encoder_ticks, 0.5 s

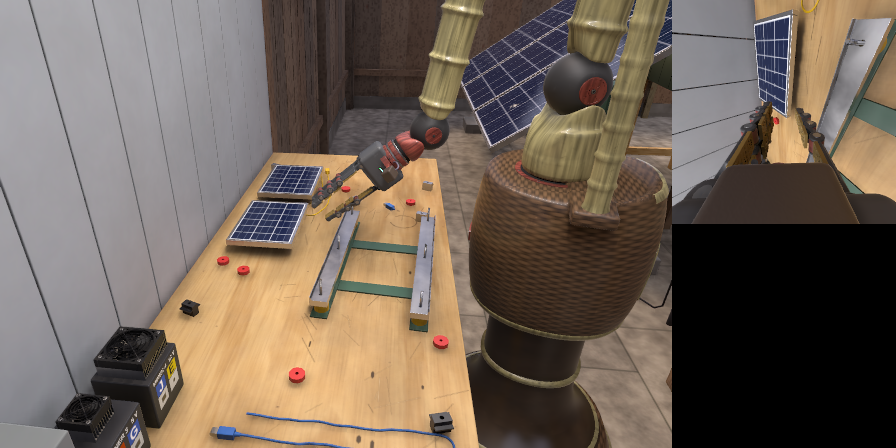R joints -25 -6 63 113 2 -42 91, 504 217 107, 72 31 -62, -58 -22 -79, 36. Torso joints 192. Base. Camera 136 1117 584, 32 -82 -47, -93 -36 -1
1761,1974,2761,3337,2071,1574,3087,36,192,0,0,2048

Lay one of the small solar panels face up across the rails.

1766,2094,2891,3194,2174,1319,3071,36,192,0,0,2048
